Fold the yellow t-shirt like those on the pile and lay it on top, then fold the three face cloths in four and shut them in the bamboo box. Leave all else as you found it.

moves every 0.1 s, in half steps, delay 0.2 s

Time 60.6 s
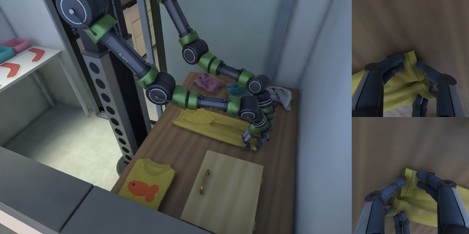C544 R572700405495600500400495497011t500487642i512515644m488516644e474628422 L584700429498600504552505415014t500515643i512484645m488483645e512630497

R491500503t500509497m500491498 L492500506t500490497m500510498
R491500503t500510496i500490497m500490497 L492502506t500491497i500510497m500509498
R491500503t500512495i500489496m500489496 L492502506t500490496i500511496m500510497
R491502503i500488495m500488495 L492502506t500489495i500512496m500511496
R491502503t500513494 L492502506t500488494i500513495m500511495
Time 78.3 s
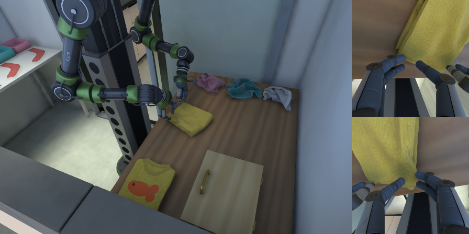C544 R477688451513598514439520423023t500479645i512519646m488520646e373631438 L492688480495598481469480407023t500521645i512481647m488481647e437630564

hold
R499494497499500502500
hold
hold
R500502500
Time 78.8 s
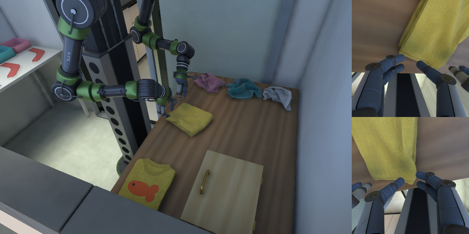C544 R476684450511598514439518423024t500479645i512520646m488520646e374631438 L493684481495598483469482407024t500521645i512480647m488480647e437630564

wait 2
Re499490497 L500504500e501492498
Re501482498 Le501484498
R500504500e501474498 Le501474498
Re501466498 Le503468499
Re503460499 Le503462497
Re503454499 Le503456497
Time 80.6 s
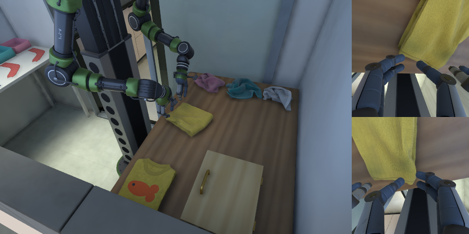C544 R476684450511598514439518423024t500479645i512520646m488520646e377611438 L493684480495598483469482407024t500521645i512480647m488480647e439610562

Re507472498 Le506474494
hold
hold
hold
hold
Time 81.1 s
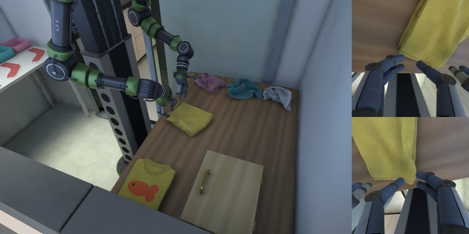C544 R476684450511598514439518423024t500479645i512520646m488520646e379604438 L493684480495598483469482407024t500521645i512480647m488480647e441603560

R515494492492488497500t500498500i500502500m500502500 L511498504i500499500m500499500
R532486486486474497500t500497500i500504500m500503500 L522496510503502499500t500501500
R547480480480462497500t500497500 L533494513504502499500
R552480477476458496500t500496500i500504500m500504500 L539492515t500501500i500499500m500499500
R552482477476456496500 L547492518504502499500i500499500m500499500
R550484477476456496500t500497500i500503500m500504500 L551490519505502497500t500501500i500498500m500498500
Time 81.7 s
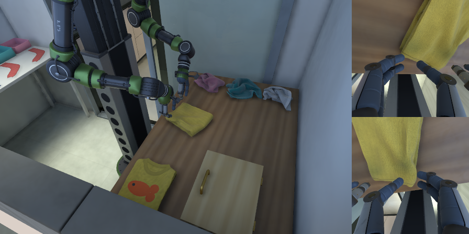C544 R481682448511599508449513415030t500476645i512523647m488523646e384607437 L496683482495599484468483407026t500522645i512479647m488479647e440604556

R549486479476456496500t500498500m500502500 L554490520507504498500
R549488481476456496500t500497500i500503500m500503500 L556488521507504498500t500502500i500498500m500498500
R551490481476456496500 L560488522507504498500
R550492483476456496500t500497500i500503500m500503500 L562488523507504498500t500502500
R548494482476456496500 L566488524i500499500m500499500
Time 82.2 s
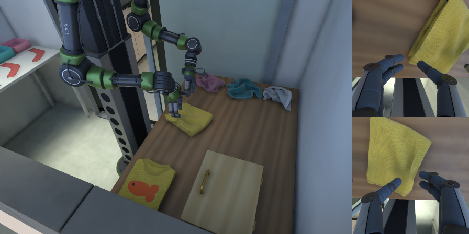C544 R491679444514599496476499403038t500472645i512527647m488527646e395611435 L506681485496599487466487407029t500524645i512477647m488477647e441607547

R546496484476456496500t500497500i500503500m500503500 L566486524507502498500t500501500i500498500m500498500
R546500484481456500500 L566486524507502498500t500501500
R547502484488454504500t500498500i500503500m500502500 L566486524508504496500t500502500m500498500
R552506484493454508500i500502500 L566488524508504496500i500499500
R554508484496456511500t500498500i500502500m500502500 L566486524507504498500i500499500
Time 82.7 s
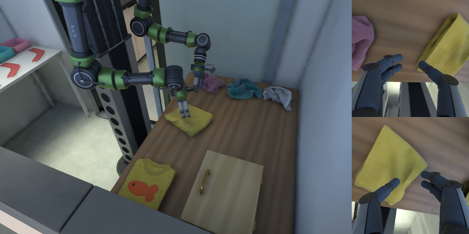C544 R500678440519597486505485401045t500468645i512531647m488531646e406613434 L518678490497600491464491407033t500526646i512475647m488475647e447610540

R556510485496456511500 L564488524507504498500i500499500m500499500
R557512488496456511500t500498500i500502500m500503500 L562488523507504498500t500501500i500498500m500499500
R554514491496454511500t500498500m500502500 L560488522m500499500
R551514492496456511500t500498500i500502500m500502500 L556488521505502497500t500501500m500499500
R544516494496456511500i500502500 L552488520505502497500t500501500m500499500
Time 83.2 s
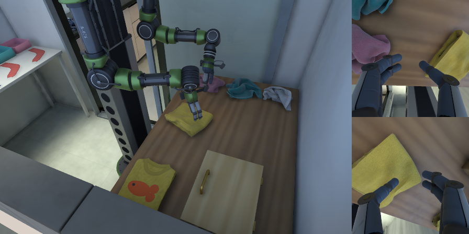C544 R510679438516598488535483408050t500466645i512533647m488533646e424615433 L531675495498600496462495408037t500527646i512474647m488474647e456613535

R540516494498456512500t500498500i500502500m500502500 L549490519505502497500t500501500i500499500m500499500
R531518496496454511500i500502500 L543492517505502497500t500501500m500499500
R523518499498456512500 L537494515504502499500
R513518500501468511500 L526494511
R506518502505482510500
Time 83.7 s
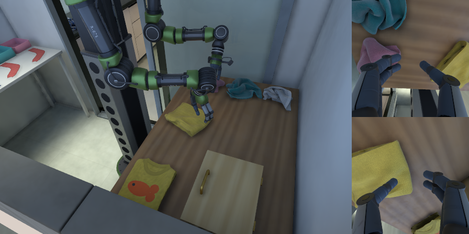C544 R519682436512599490562485423054t500464645i512535647m488535646e439613432 L541673498500600499460499408039t500529646i512472647m488473647e464614532

R499520502509492511500
R499520502509498511500
R497522501511500512500 L498502499
R497524501511500510500
R497526503511500510500
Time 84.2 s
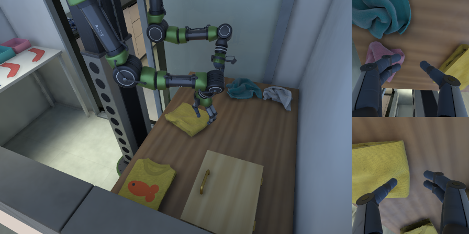C544 R519686437505600495571493430055t500463645i512536647m488535646e445612432 L543672499499600500460500408039t500529646i512472647m488472647e466614532

R495528503511500510500
R497528503511500512500
R496528501511500512500
R497526501511500510500
R497524501509500510500
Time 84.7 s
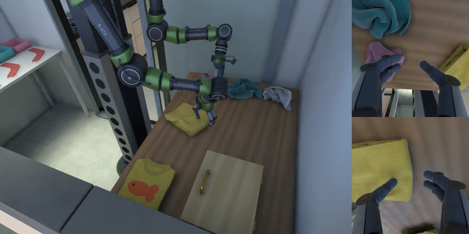C544 R519690437499600501571502430055t500463645i512536647m488535646e450610431 L543673499499600500460500408039t500529646i512472647m488472647e466614532

R497522503509500510500
R497522503509500510500
R497522501509500510500
R497522501509500510500
R498520499509500510500
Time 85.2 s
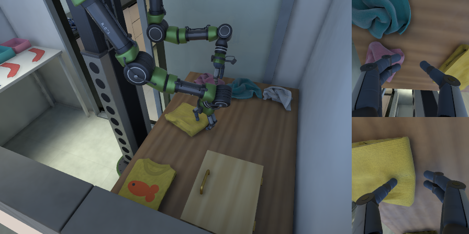C544 R519695438491599509571513431055t500463645i512536647m488535646e458607429 L543673499499600500460500408039t500529646i512472647m488472647e466614532

R498518499508500507500
R500512500506500506500
R497508501503500503500
hold
hold
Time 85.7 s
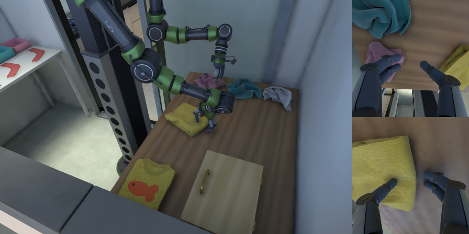C544 R518698438486598514570520431055t500463645i512536647m488535646e465604427 L543673499499600500460500408039t500529646i512472647m488472647e466614532

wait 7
R496502501t500502500i500498500m500499500
R495502503501500503500t500506500i500496500m500496500
R492502504503500503500t500501500i500499500m500499500
R494502506t500505500i500496500m500496500
R494502506503500503500t500503500
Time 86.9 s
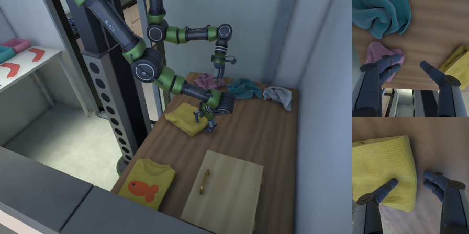C544 R518698438485598515570521431050t500467645i512534647m488534646e465604427 L543673499499600500460500408039t500529646i512472647m488472647e466614532

R494502506t500505500i500495500m500495500
R494502506503500503500t500504500i500495500m500495500
R494504506t500505500i500495500m500495500
R494504506503500503500t500504500i500495500m500495500
R494504506t500505500i500495500m500495500
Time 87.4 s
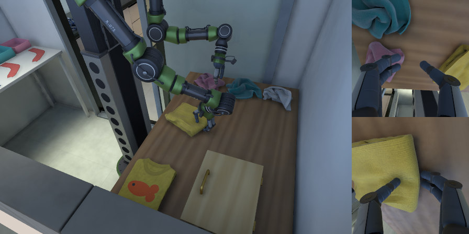C544 R517698439483597517569524432040t500472645i512528647m488528646e466604427 L543673499499600500460500408039t500529646i512472647m488472647e466614532

R494502506504500501500t500504500i500495500m500495500e504494499
R492502506t500505500i500495500m500495500
R492502504504500501500t500504500i500495500m500495500
R492502504501500503500t500503499i500498499m500498499
R494500506t500508497i500494498m500494498
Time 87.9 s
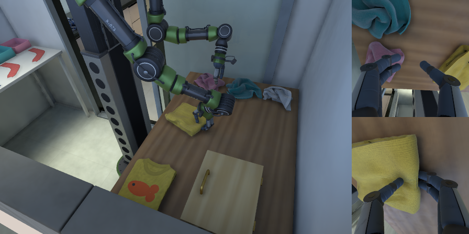C544 R516699440482597519569526432026t500478645i512522647m488522646e466603427 L543673499499600500460500408039t500529646i512472647m488472647e466614532

R494498506t500512496i500491497m500491497
R494498506498500499500i500491498m500491498
R492498506499500497500t500507498
Rt500505498i500494499m500495499
R494500504t500505499m500496499
